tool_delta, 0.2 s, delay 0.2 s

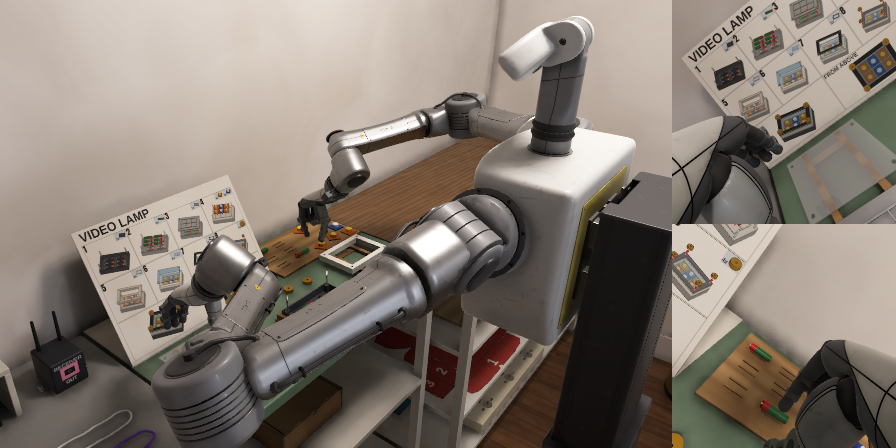R -53 731 1392, 1 100 -1, -78 1 62, 17, tips 15 27 134, 16 74 136, 7 47 80, -11 43 71. L -253 705 931, 0 100 0, 78 0 -63, 104, tips 8 17 129, 25 -119 131, 6 -119 132, -11 -120 128. Base. Camera 830, 0 45 89, 100 -1 0

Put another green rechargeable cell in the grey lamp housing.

R474539543499500500499t500500500i500500500m500500500r500501500 L500500500t500500500i500500499m500500500r500500500 B500500500
